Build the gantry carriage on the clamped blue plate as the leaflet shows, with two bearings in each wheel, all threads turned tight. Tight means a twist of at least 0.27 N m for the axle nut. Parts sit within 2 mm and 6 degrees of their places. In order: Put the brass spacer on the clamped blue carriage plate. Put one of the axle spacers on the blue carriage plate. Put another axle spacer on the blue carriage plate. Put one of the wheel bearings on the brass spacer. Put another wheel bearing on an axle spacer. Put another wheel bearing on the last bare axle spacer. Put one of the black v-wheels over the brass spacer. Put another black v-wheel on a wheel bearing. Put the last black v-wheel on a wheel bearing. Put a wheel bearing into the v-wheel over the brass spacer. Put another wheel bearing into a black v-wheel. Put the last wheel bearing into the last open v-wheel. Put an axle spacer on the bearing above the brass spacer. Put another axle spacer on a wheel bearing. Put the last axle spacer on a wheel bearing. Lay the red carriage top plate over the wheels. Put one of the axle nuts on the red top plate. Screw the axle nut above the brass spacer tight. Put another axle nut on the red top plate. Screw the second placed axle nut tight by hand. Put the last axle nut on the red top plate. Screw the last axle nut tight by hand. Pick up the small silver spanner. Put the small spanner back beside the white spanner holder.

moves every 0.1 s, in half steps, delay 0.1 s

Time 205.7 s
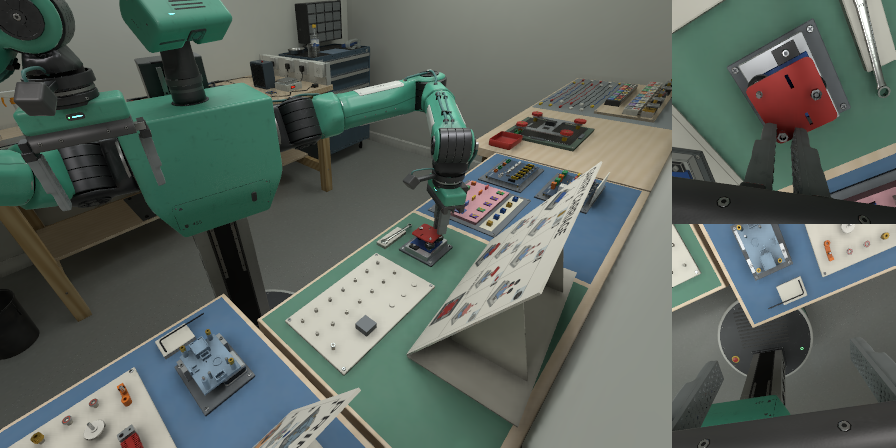C535 R417557354500600499414500449110e335530322 L556624415501600499468501595014e564565507

L497498501500386500500
L499498502500386500500
L499498502500384500500
L497498501500384500500e501494498
L497498501500386500500
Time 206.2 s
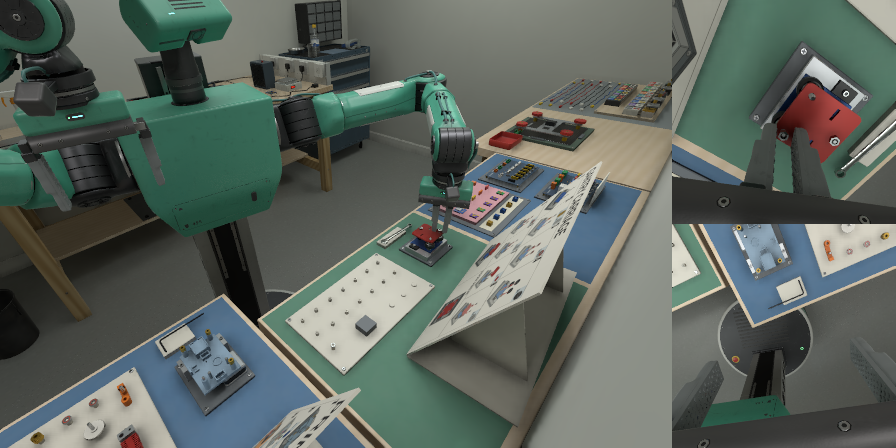C535 R417557354500600500414500449110e335530322 L556624415500600500401500515014e565565507

L497498501500386500500
L497500501500386500500
L499498502498386499500e500498500
L499496502498386499500
L497496501499384502500
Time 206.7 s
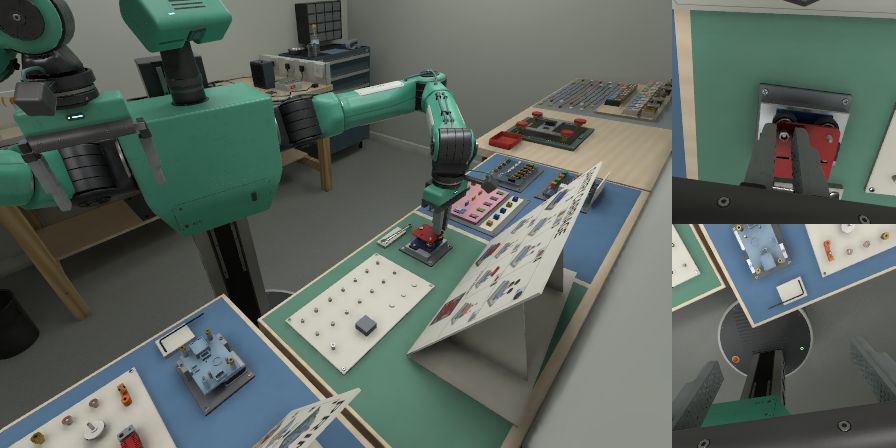C535 R417557354500600500414500449110e335530322 L556624415501600500441500420014e565565507

L497498501499384502500e500494493
L499498502500386500500
L497498501500386500500
L497500501500384500500
L497498501498386499500
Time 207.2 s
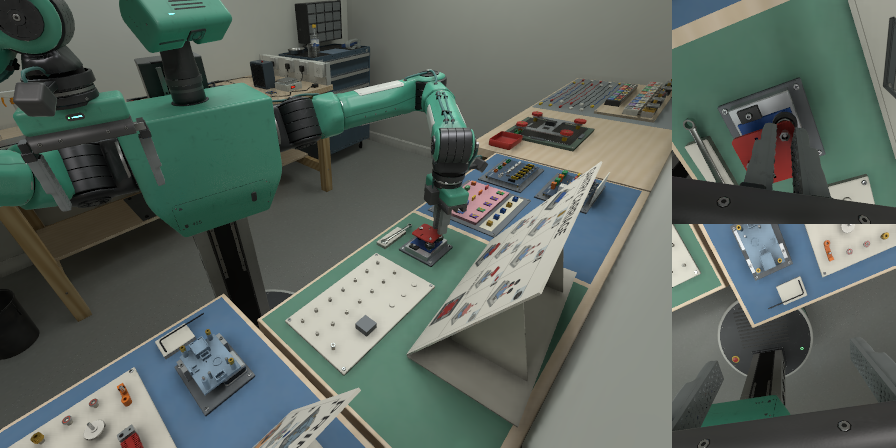C535 R417557354500600500414500449110e335530322 L556624415500600500534500406014e565565507

L499498502498394499500e499496497
L499498502500434500500
L497496501500476500500
hold
hold
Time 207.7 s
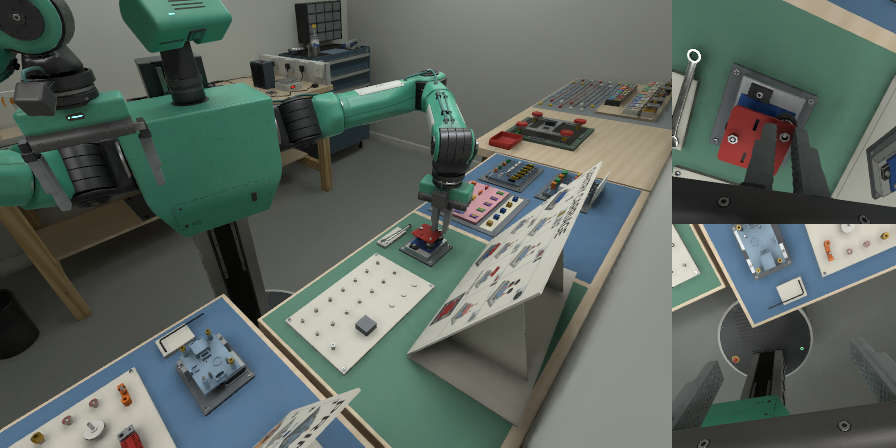C535 R417557354500600500414500449110e335530322 L556624415500600500583500444014e564565507

L499498502500500500486
hold
hold
hold
L496498502500510500500
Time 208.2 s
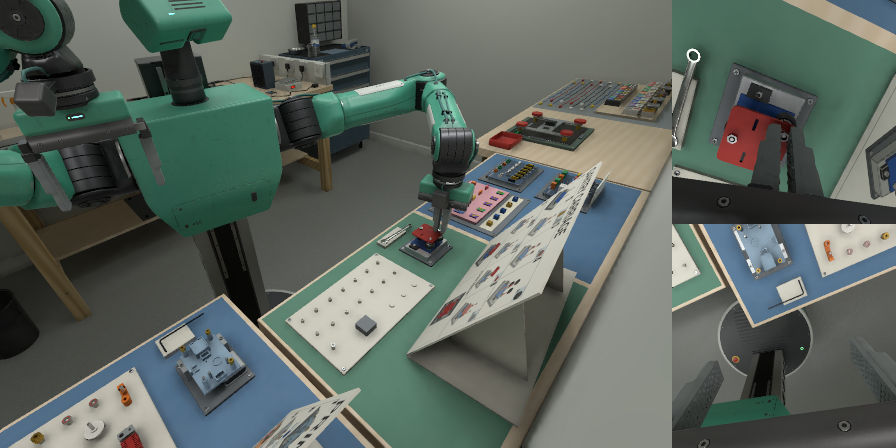C535 R417557354500600500414500449110e335530322 L557624415500600500583500444007e564565507

L496498502500550500500
L496498502500592500500
L496498502500610500500
L496498502501614498500e501492496
L496498502501616498500
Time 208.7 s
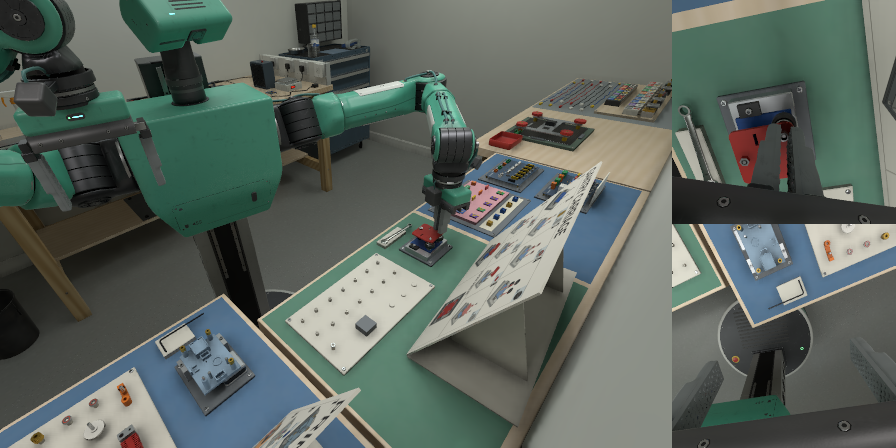C535 R417557354500600500414500449110e335530322 L557624415501600499519499402007e564565507

L496498502500618500500
L496498502502616501500
L496498502502616501500
L496498502502616501500e502496494
L496498502501616498500
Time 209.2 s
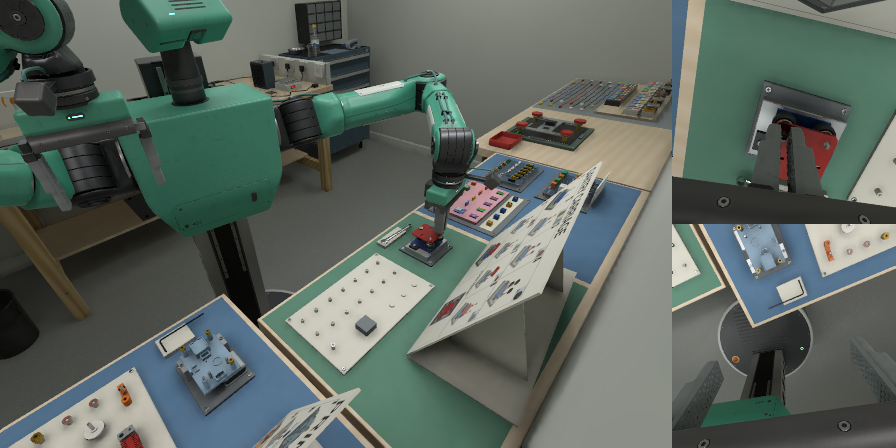C535 R417557354500600500414500449110e335530322 L557624414500600500421500438007e565565507

L496498502501616498500
L496498502500616500500
L496498502502616501500e501492496
L496498502503616499500
L496498502501616498500
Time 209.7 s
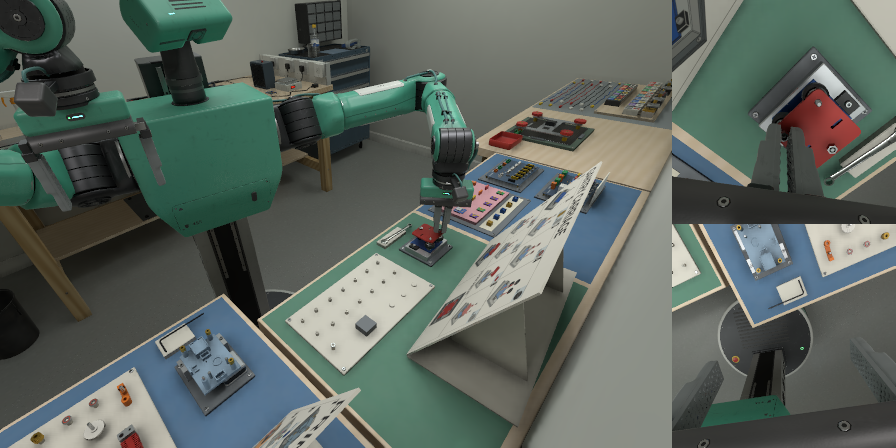C535 R417557354500600500414500449110e335530322 L557624414500600500409501541007e565565507

L496498502500616500500
L496498502500616500500
L496498502500614500500e501498496
L496498502500614500500
L496498502501616498500
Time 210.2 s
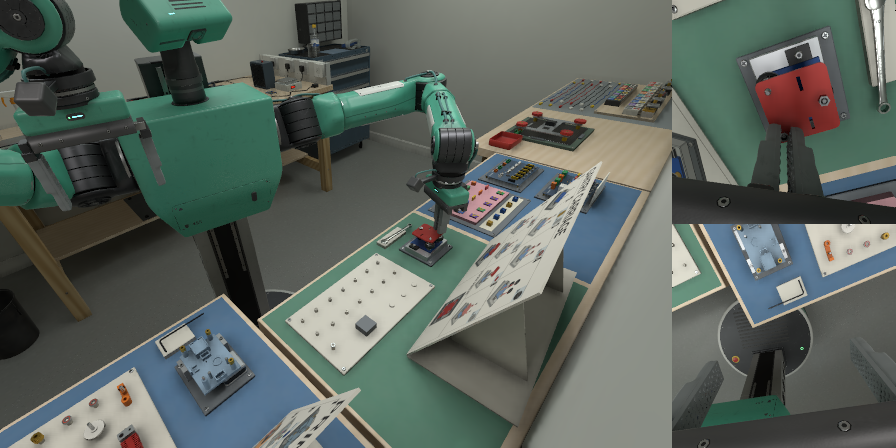C535 R417557354500600500414500449110e335530322 L556624414500600499495501600007e564566507

L496498502501616498500e501494496
L496498502502614501500
L496498502502614501500
L496498502500608500500
L496498502500568500500
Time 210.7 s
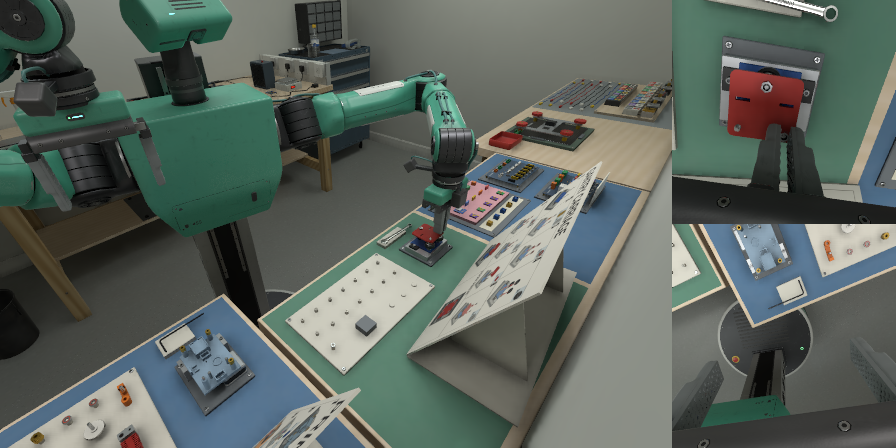C535 R417557354500600500414500449110e335530322 L557624415500600500580500560007e565566507

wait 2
L496498502500500500500
hold
L496498502500500500510
L496498502500500500507
hold
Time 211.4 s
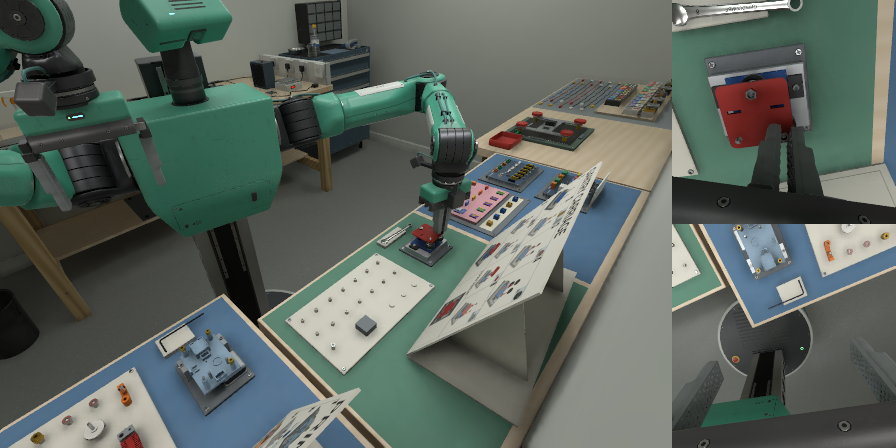C535 R417557354500600500414500449110e335530322 L557624415501600499590500543008e564566507

hold
L500498500500490500500
L500498500500450500500
L497498501500408500500e501490496
L497498501500390500500
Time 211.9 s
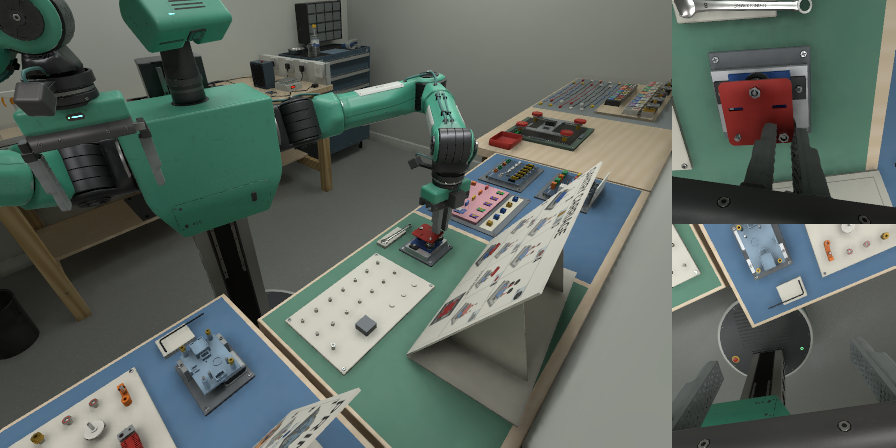C535 R417557354500600500414500449110e335530322 L556625415500600500576500565014e564565507

L497496501500386500500
L499498502500384500500
L499498502500384500500
L497498501500386500500
L497498501500386500500e501494498
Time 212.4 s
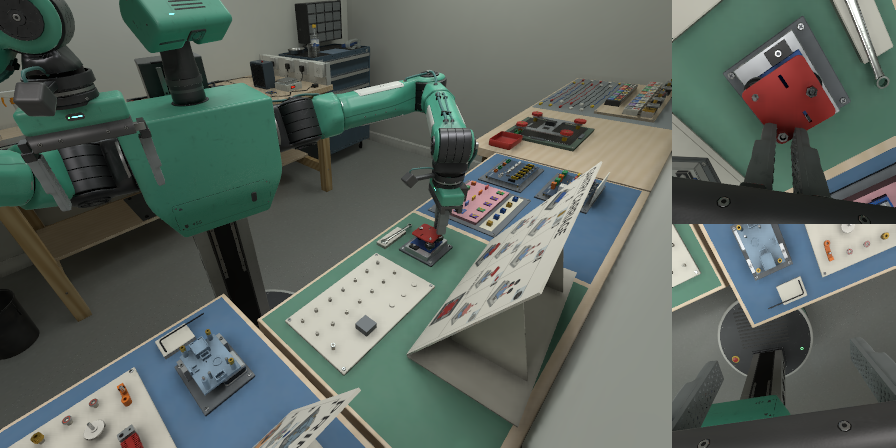C535 R417557354500600500414500449110e335530322 L556624415500600500478500598014e565566507

L497498501500386500500
L497498501498386499500
L499498502500384500500
L499498502500384500500e501494496
L497498501500386500500
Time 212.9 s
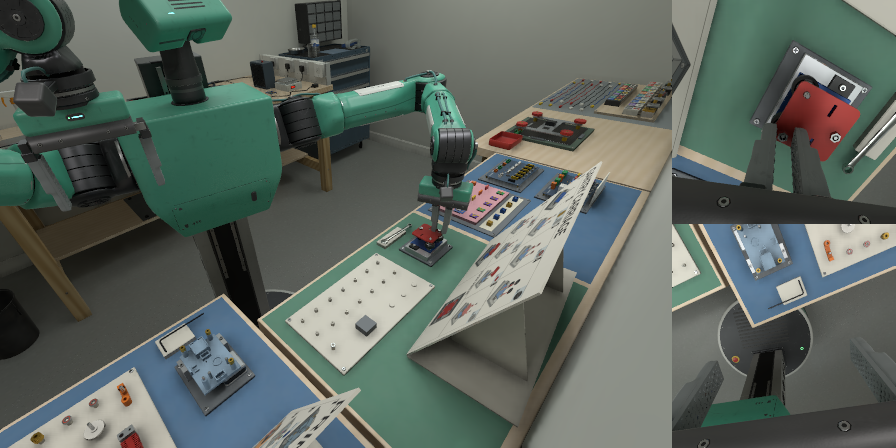C535 R417557354500600500414500449110e335530322 L556624415500600500407500536014e565566507

L497496501500386500500
L497498501500386500500
L499498502498386499500
L499498502498384499500e499494497
L497498501499384502500
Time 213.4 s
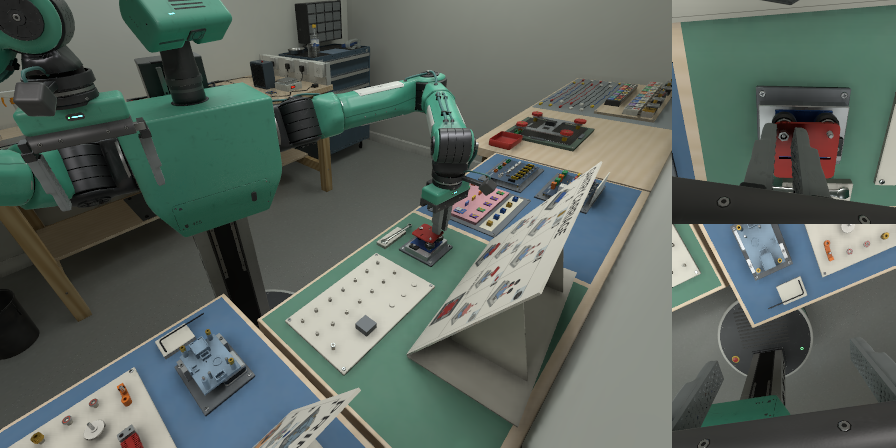C535 R417557354500600500414500449110e335530322 L556624415501600500425500434014e565566507

L497496501499386502500
L497498501500386500500
L497498501500386500500
L497498501500386500500e501492496
L499498502500384500500
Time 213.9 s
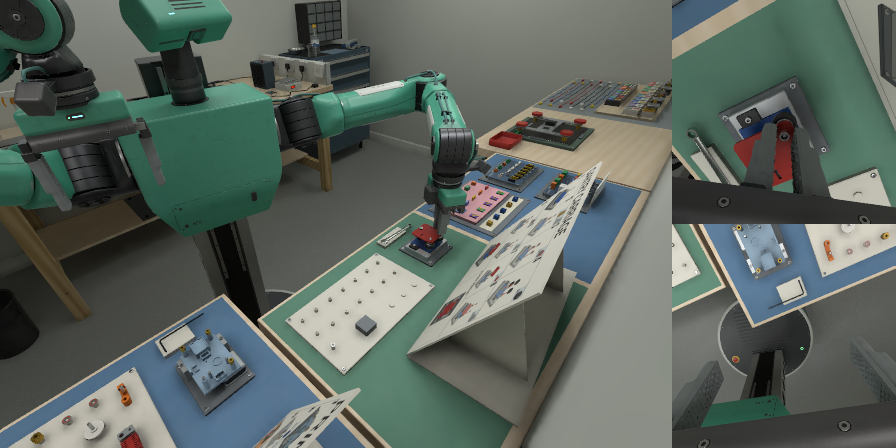C535 R417557354500600500414500449110e335530322 L556624414500600500524500403014e565566507

L499496502498392499500
L497498501498434499500
L497498501500478500500
hold
L499498502500500500500
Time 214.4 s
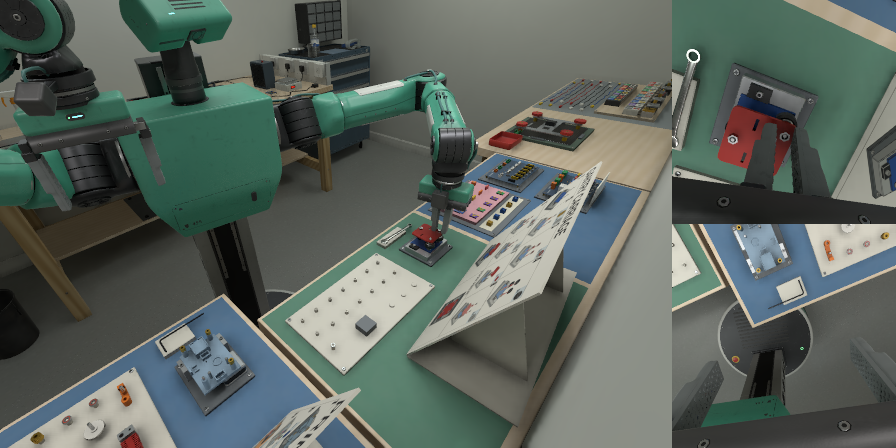C535 R417557354500600500414500449110e335530322 L556624415500600500583500444014e565565507

L497498501500500500486
hold
hold
hold
L496498502500508500500
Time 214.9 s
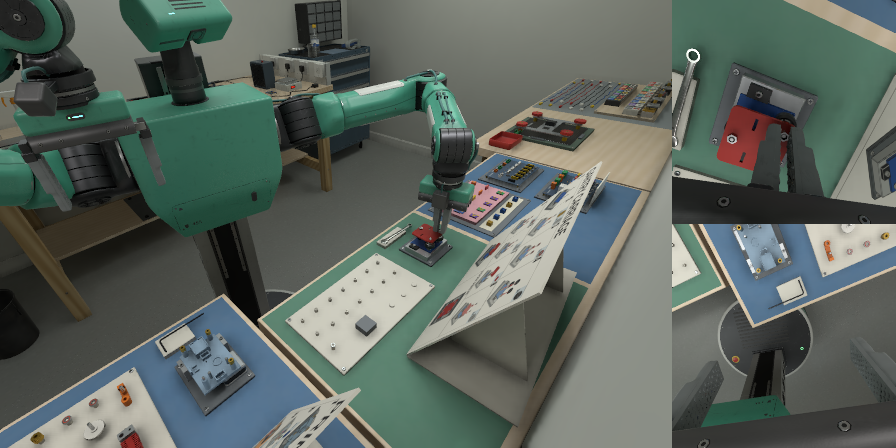C535 R417557354500600500414500449110e335530322 L557624414500600500583500444007e565565507

L496498502500548500500
L496498502500592500500
L496498502500612500500e500494500
L496498502500616500500
L496498502501616498500
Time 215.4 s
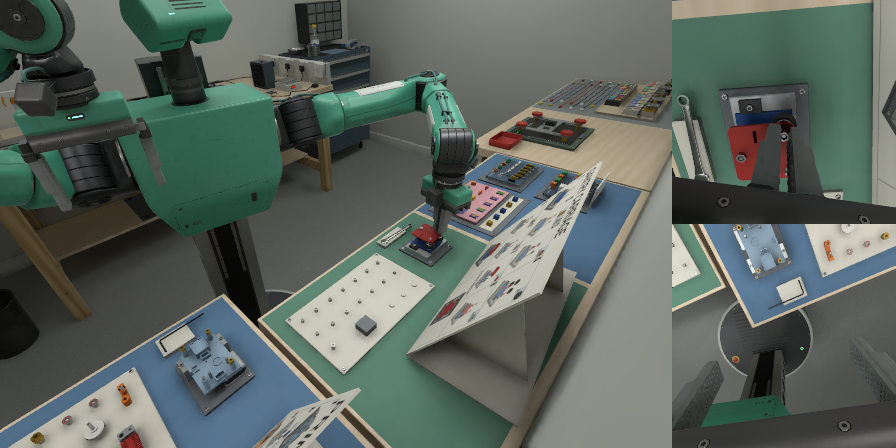C535 R417557354500600500414500449110e335530322 L557624414500600500529500404007e564565507

L496498502500616500500
L496498502500616500500
L496498502500616500500e500494493
L496498502503616499500
L496498502501616498500
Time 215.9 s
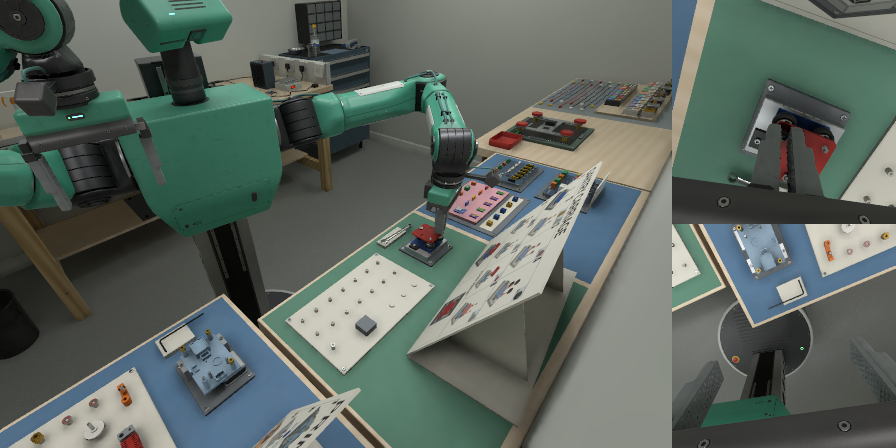C535 R417557354500600500414500449110e335530322 L557624415500600499429500430007e564565507

L496498502500616500500
L496498502502616501500
L496498502503616499500e502492494
L496498502501616498500
L496498502500616500500
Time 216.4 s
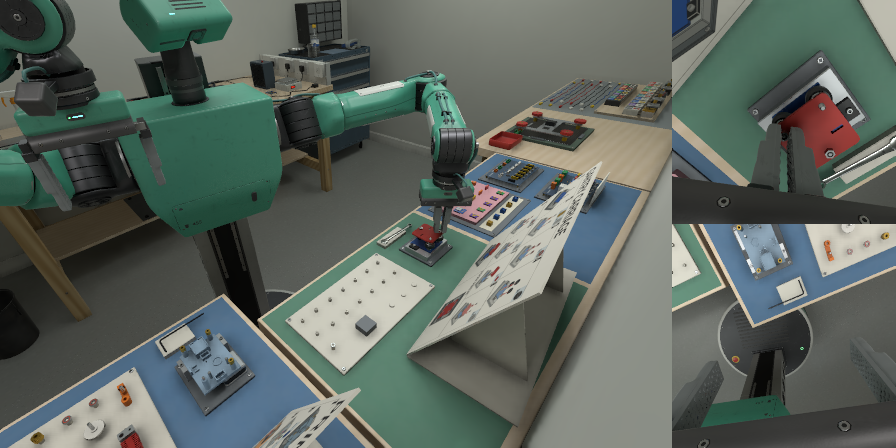C535 R417557354500600500414500449110e335530322 L557624415501600500405501531007e564565507

L496498502500616500500
L496498502500616500500
L496498502501616498500e501494496
L496498502501616498500
L496498502502616501500
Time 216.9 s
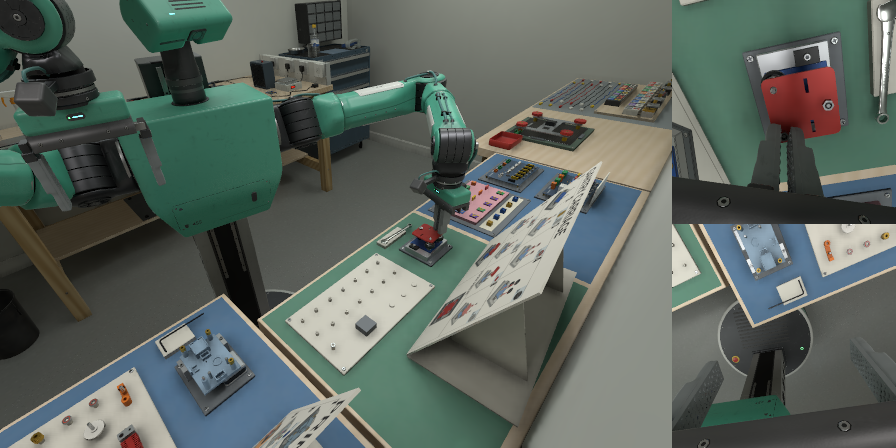C535 R417557354500600500414500449110e335530322 L557625414501600499473501596007e564566507

L496498502502616501500
L496498502500616500500
L496498502500616500500e500494500
L496498502500608500500
L496498502500568500500
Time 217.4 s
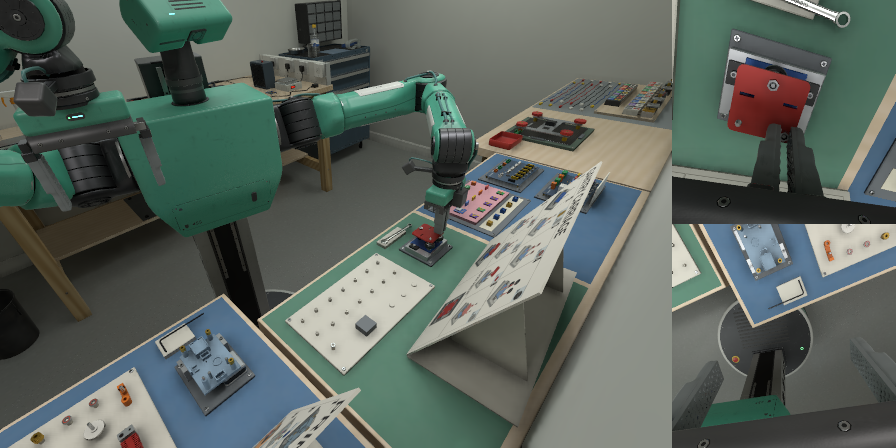C535 R417557354500600500414500449110e335530322 L557625414500600499579500561007e564565507

L496498502500526500500
hold
hold
L496498502502500501510
L496498502502500501507
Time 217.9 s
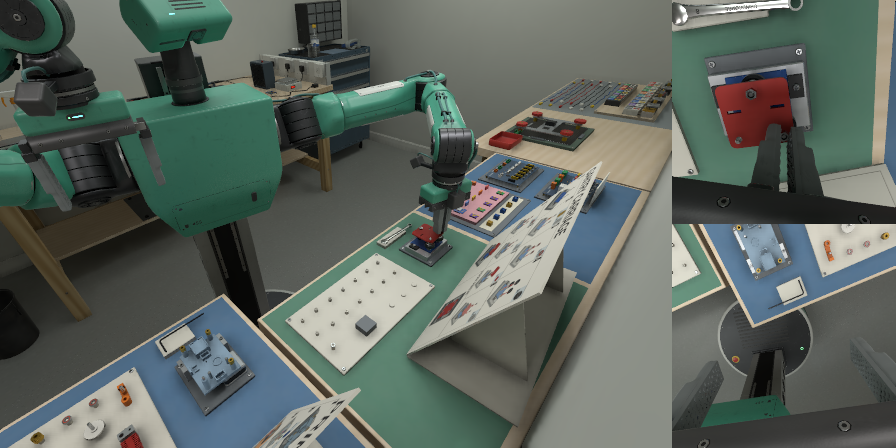C535 R417557354500600500414500449110e335530322 L557625414500600499590500543007e565566507

hold
hold
L499498502500492500500
L499498502498450499500
L497498501498408499500
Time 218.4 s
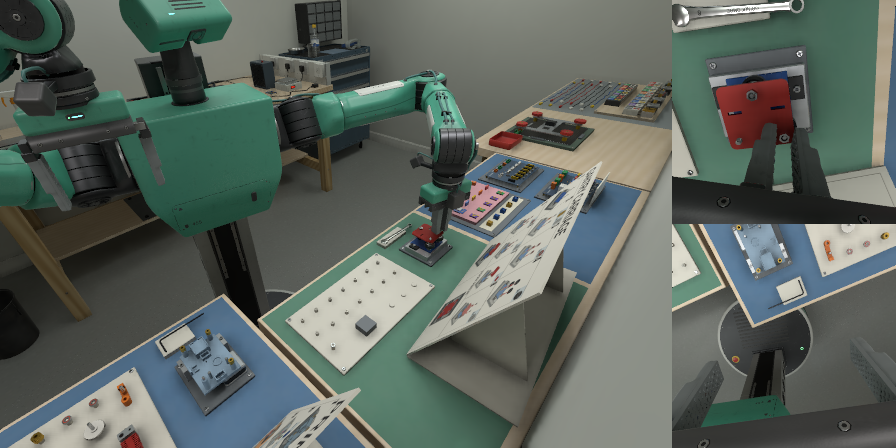C535 R417557354500600500414500449110e335530322 L556625415500600500587500550014e564566508

L497498501500390500500
L499498502500386500500e501494496
L500498500500384500500
L497498501500384500500
L497498501500386500500
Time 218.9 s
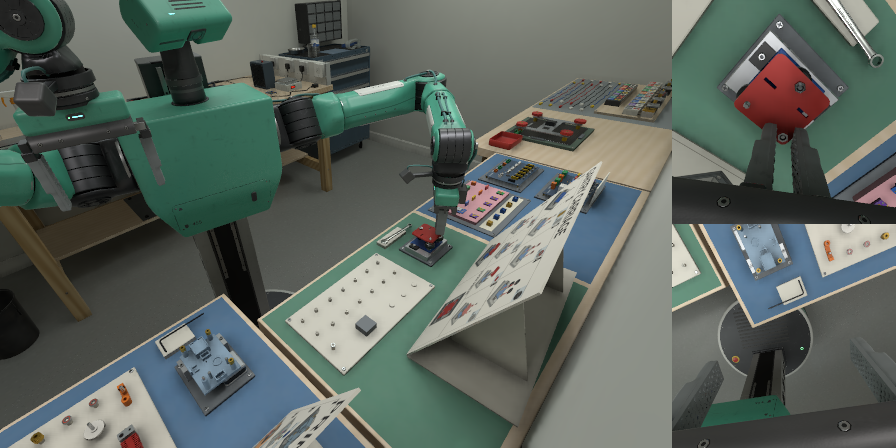C535 R417557354500600500414500449110e335530322 L557625415500600500500500600014e565566507

L497498501500386500500e501494498
L497498501500386500500
L497496501500386500500
L499498502500384500500
L499498502500384500500
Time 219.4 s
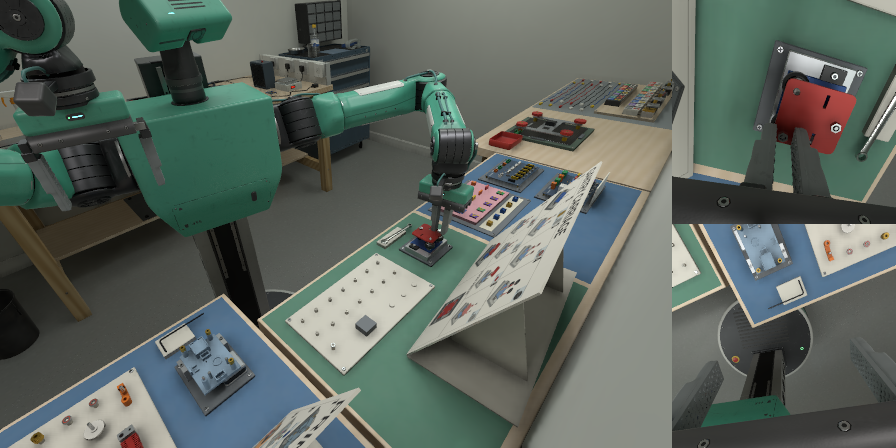C535 R417557354500600500414500449110e335530322 L556625415500600500417500556014e565565507

L497498501500386500500e501496498
L497498501500386500500
L497498501498386499500
L499498502498386499500e499494497
L499498502500384500500
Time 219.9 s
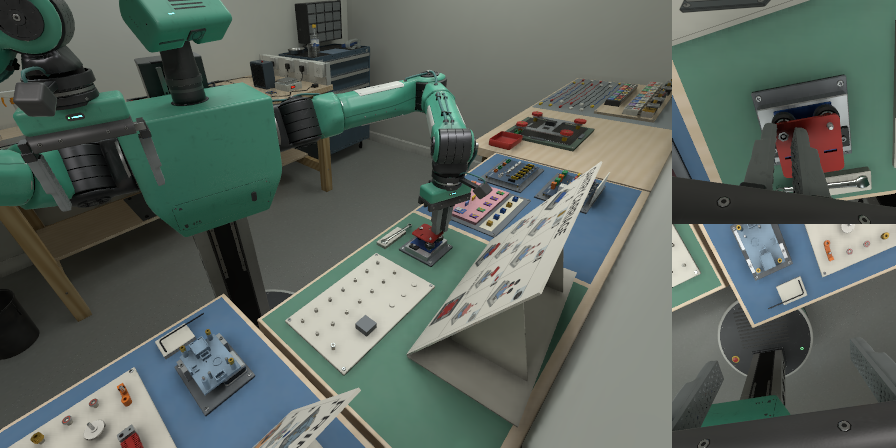C535 R417557354500600500414500449110e335530322 L556625415501600500412500452014e565566507

L497496501499384502500
L497498501499386502500
L497498501500386500500
L497498501500386500500e501494496
L497498501498386499500
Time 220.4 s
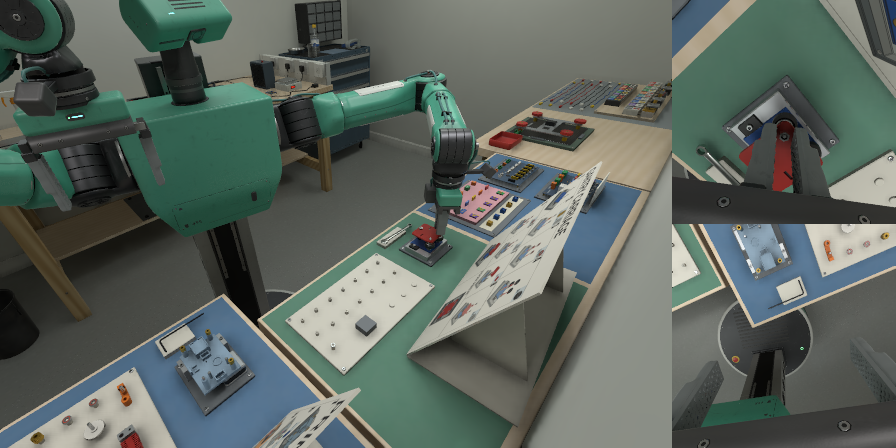C535 R417557354500600500414500449110e335530322 L556625415500600500502500400014e565566507

L499496502498384499500
L499498502500392500500
L499498502500434500500
L497498501500478500500
hold
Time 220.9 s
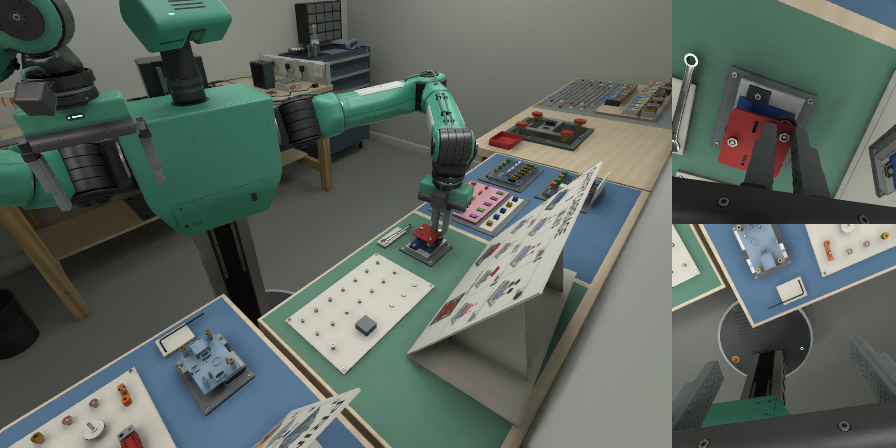C535 R417557354500600500414500449110e335530322 L557625415500600500582500443014e565566507

hold
L499498502500500500486
hold
hold
hold
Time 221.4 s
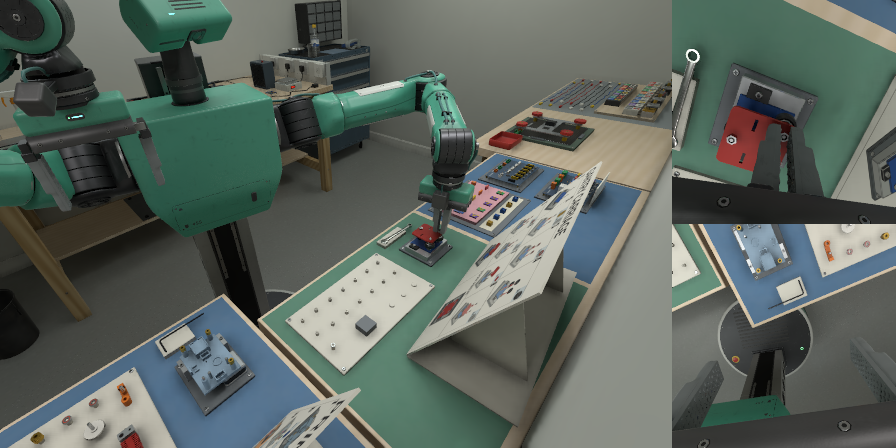C535 R417557354500600500414500449110e335530322 L557625415500600500583500444007e565566507

L496498502500508500500
L496498502500548500500e501494496
L496498502500592500500
L496498502500612500500
L496498502500616500500
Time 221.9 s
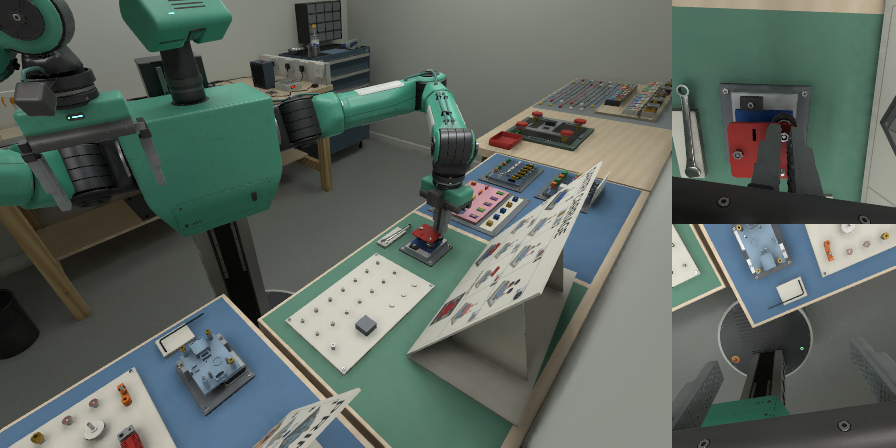C535 R417557354500600500414500449110e335530322 L557625415500600500549499413007e565565507

L496498502501616498500e501494496
L496498502501616498500
L496498502500616500500
L496498502502616501500
L496498502503616499500e502494497
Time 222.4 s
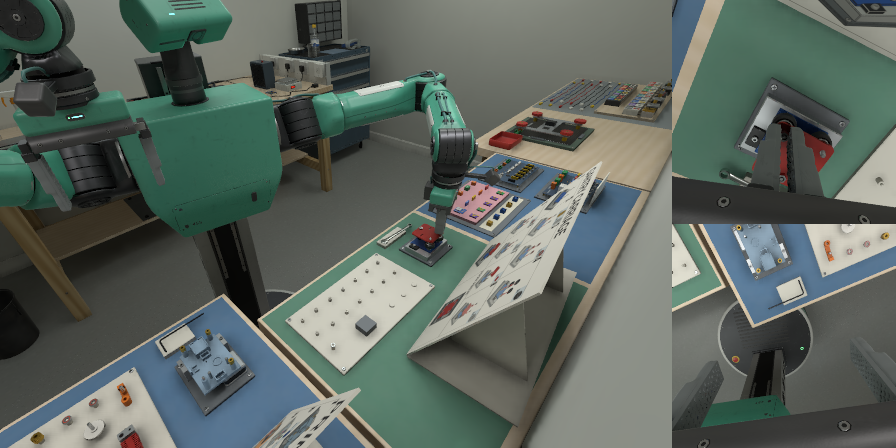C535 R417557354500600500414500449110e335530322 L557625414501600499446500416007e564566508

L496498502501616498500
L496498502500616500500
L496498502502616501500
L496498502503616499500e502494494
L496498502501616498500
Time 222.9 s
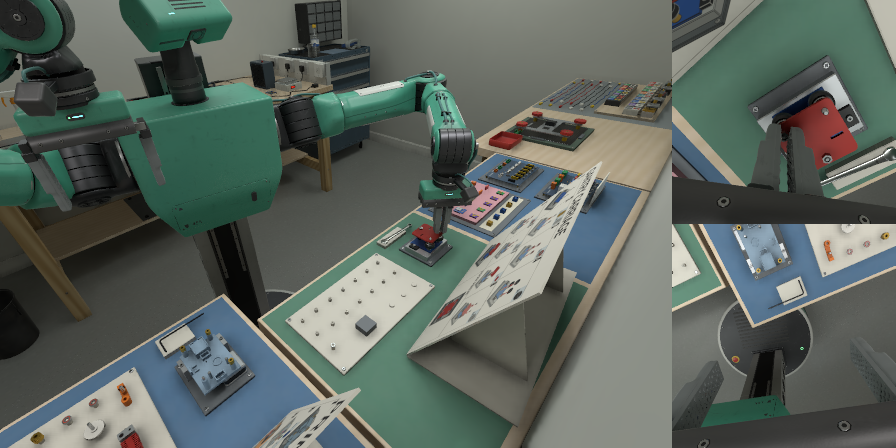C535 R417557354500600500414500449110e335530322 L557625414500600499400500509007e565566507

L496498502500616500500
L496498502500616500500
L496498502501618498500e501492496
L496498502501616498500
L496498502502616501500
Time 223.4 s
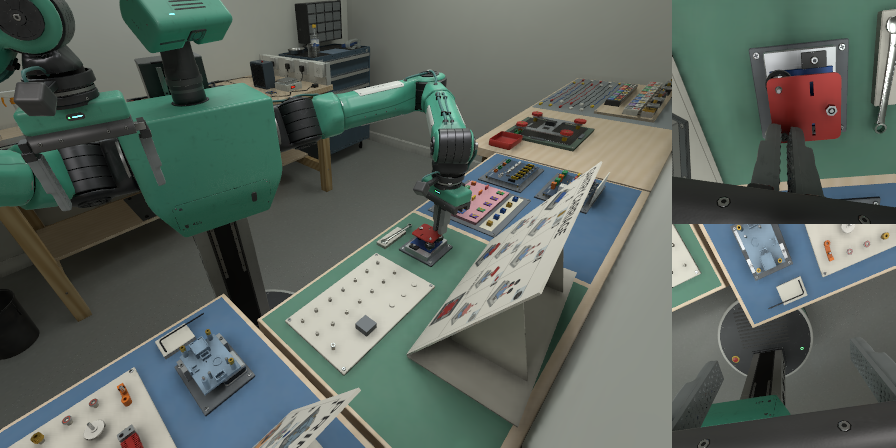C535 R417557354500600500414500449110e335530322 L557625414501600499463501593007e564565507

L496498502502616501500
L496498502500616500500
L496498502500616500500
L496498502500616500500e501496496
L496498502500608500500
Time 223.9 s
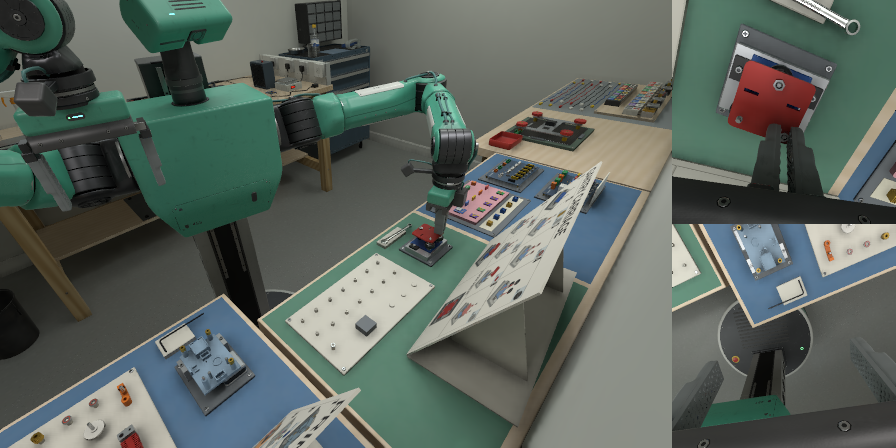C535 R417557354500600500414500449110e335530322 L557625415500600500565500576007e565566507

L496498502500568500500
hold
L496498502500504500500
hold
L496498502500500500510
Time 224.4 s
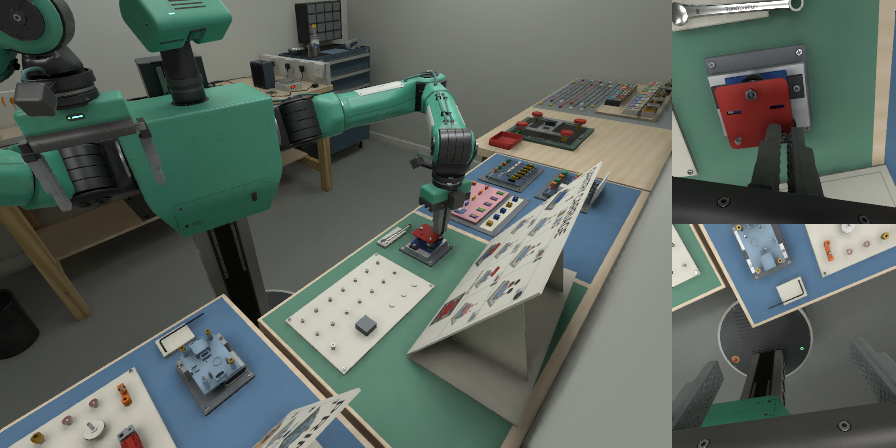C535 R417557354500600500414500449110e335530322 L557625415501600499590500543007e564566508

L496498502502500501507
hold
hold
L500498500500492500500
L499498502498452499500
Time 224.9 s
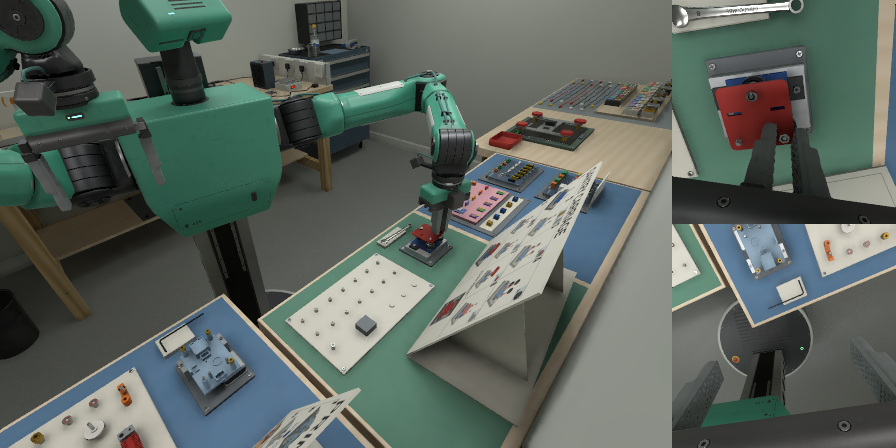C535 R417557354500600500414500449110e335530322 L556625415500600500589500545014e565566507

L497498501498412499500
L497498501500394500500e501490496
L497498501500390500500
L498496499500390500500
L499498502500390500500
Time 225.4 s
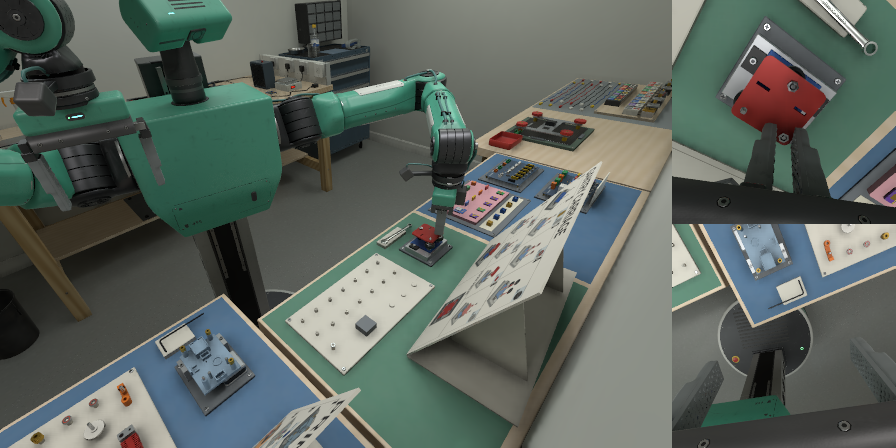C535 R417557354500600500414500449110e335530322 L556625415500600499525500597014e564565507

L499498502500390500500
L497498501500390500500
L497498501500390500500e501492496
L497498501500390500500
L497496501500390500500
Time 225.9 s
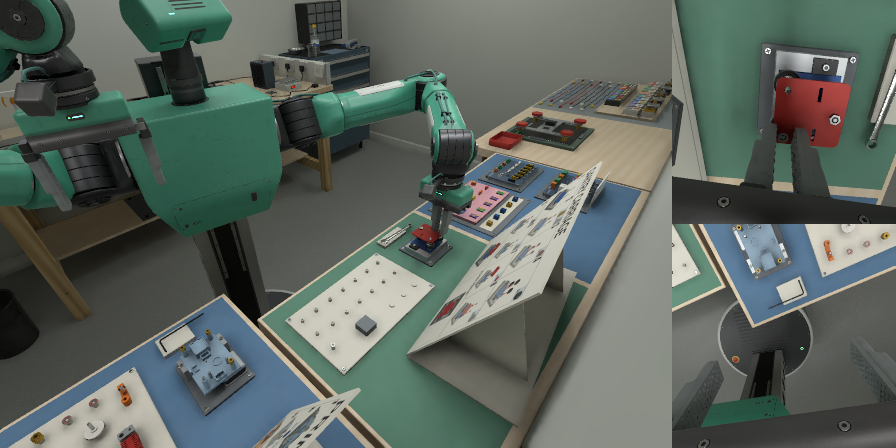C535 R417557354500600500414500449110e335530322 L556625415500600500429500570014e565565507

L499498502500390500500
L499498502500390500500
L497498501500390500500e501494498
L497498501500390500500
L497498501498390499500
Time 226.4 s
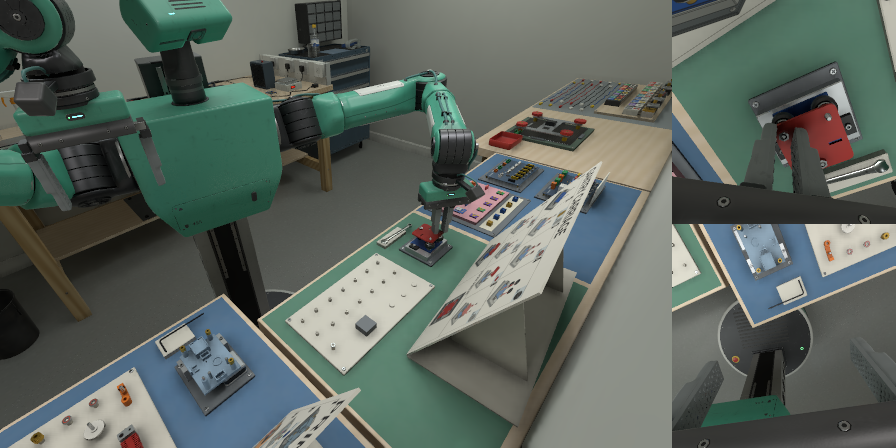C535 R417557354500600500414500449110e335530322 L556625415500600500404500473014e565565507

L499498502498390499500
L499498502500390500500
L497498501499390502500e501496496
L497498501499398502500
L497496501500436500500
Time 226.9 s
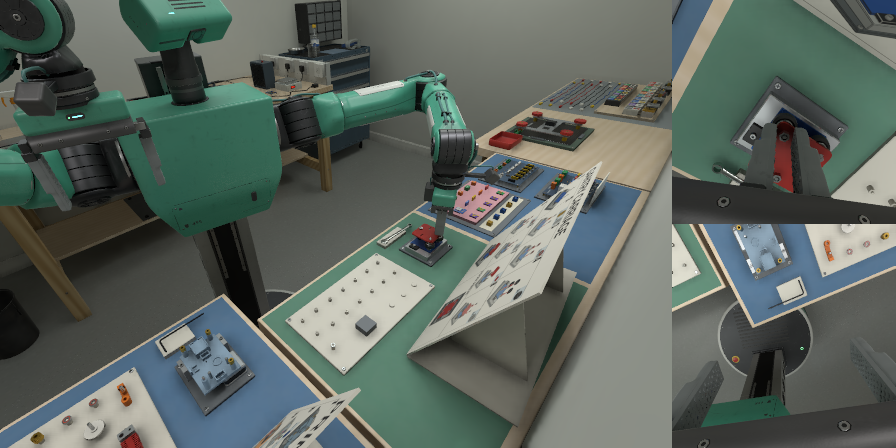C535 R417557354500600500414500449110e335530322 L556625415500600500483500402014e565565507

hold
hold
L499498502500500500500
L499498502500500500486
hold
hold
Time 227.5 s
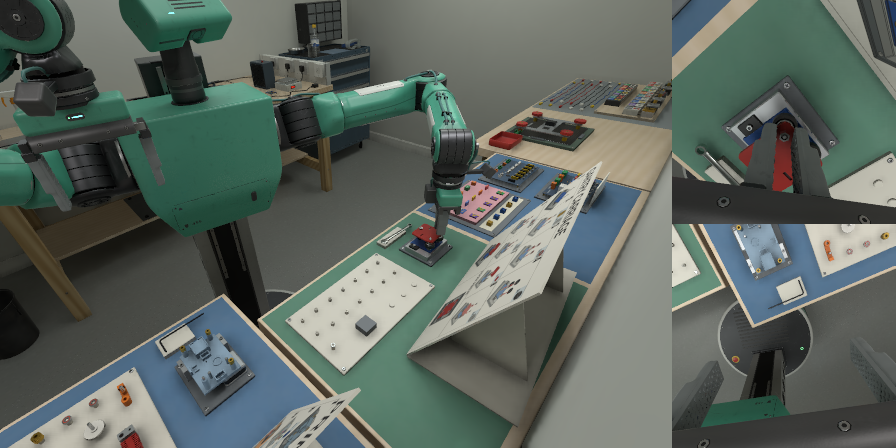C535 R417557354500600500414500449110e335530322 L557625414500600500493500400007e565565507

hold
L496498502500508500500
L496498502500546500500
L496498502500586500500
L496498502500606500500e500494500
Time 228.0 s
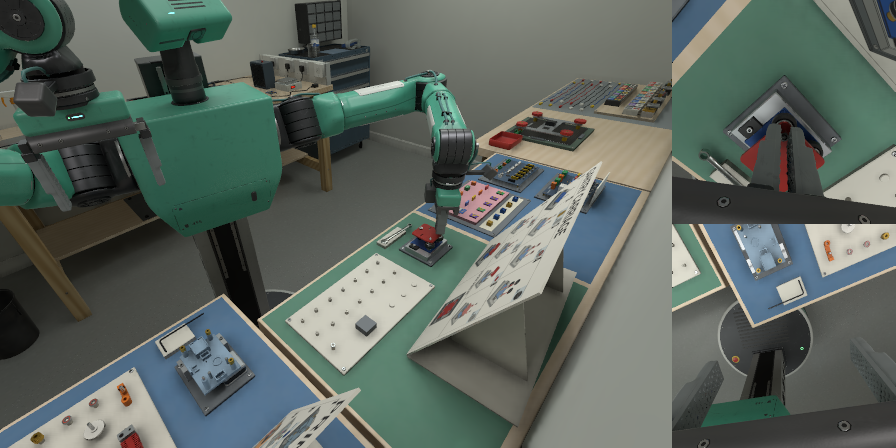C535 R417557354500600500414500449110e335530322 L557625414500600500469500405007e565566507

L496498502500610500500
L496498502501610498500
L496498502501610498500
L496498502500610500500
L496498502500610500500e499492497
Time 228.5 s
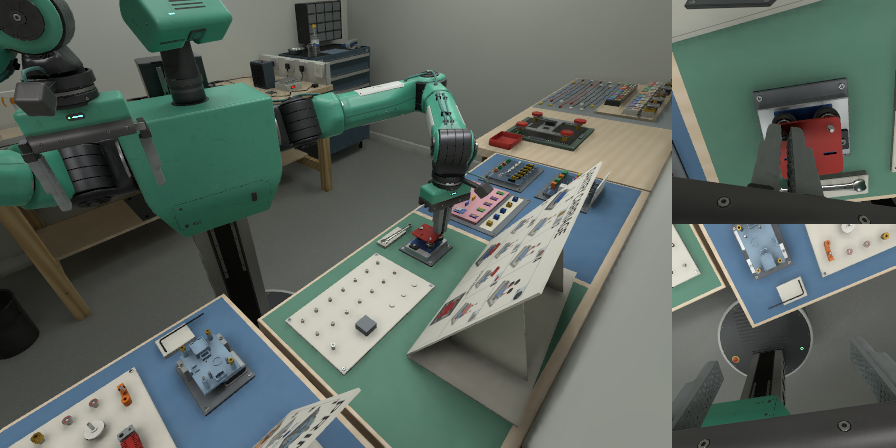C535 R417557354500600500414500449110e335530322 L557625415501600499403501478007e565566507

L496498502501610498500
L496498502501610498500
L496498502502610501500
L496498502502610501500
L496498502501610498500
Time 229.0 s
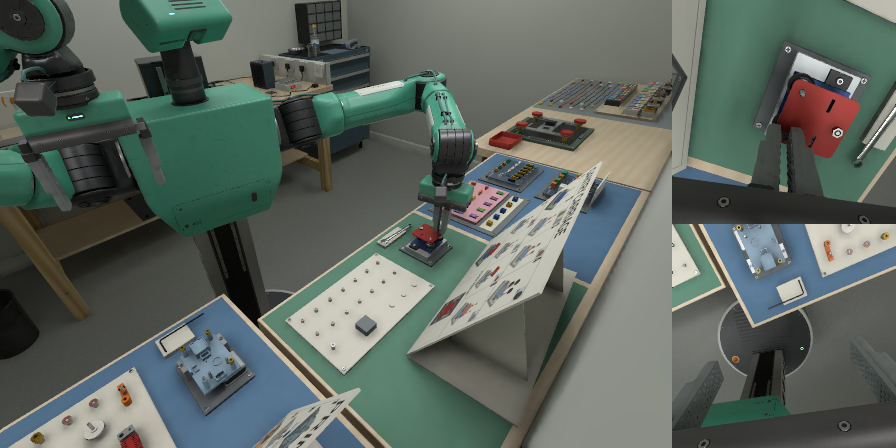C535 R417557354500600500414500449110e335530322 L557625415500600499431500573007e565566507

L496498502501610498500e501494498
L496498502500610500500
L496498502500610500500
L496498502502610501500
L496498502502610501500
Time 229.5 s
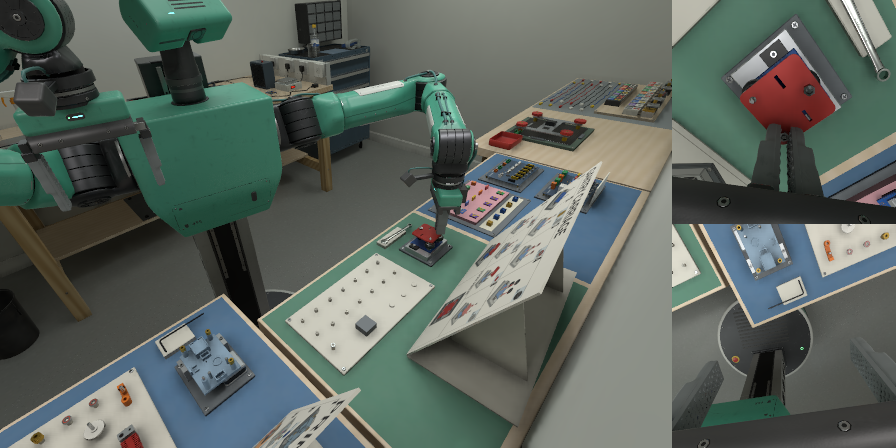C535 R417557354500600500414500449110e335530322 L557625414501600499528500596007e565566507

L496498502500610500500e499492497
L496498502500602500500
L496498502500564500500
L497498501500524500500
L497498501
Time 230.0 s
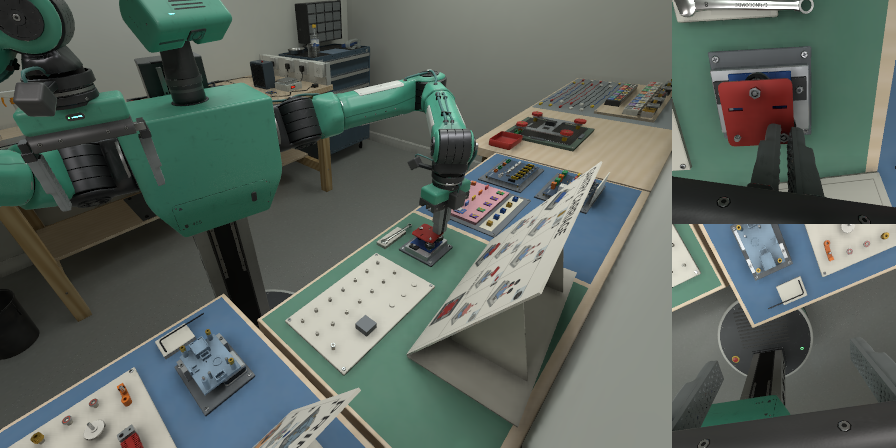C535 R417557354500600500414500449110e335530322 L556625415500600499588500548007e564565507

hold
L497498501500500500510
L497498501500500500507
hold
hold
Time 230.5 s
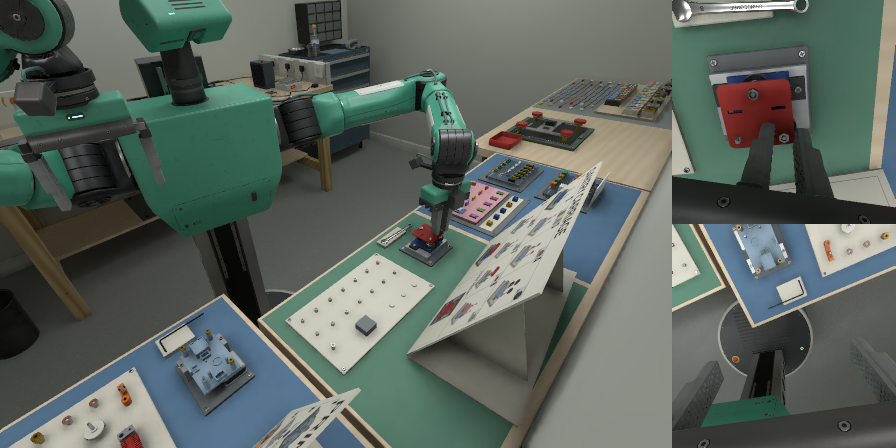C535 R417557354500600500414500449110e335530322 L556625415500600500588500547017e564565507

L497496501
L496486499500498500500
L488478492500492500500
L470478470500476500500
L450484449500460500500
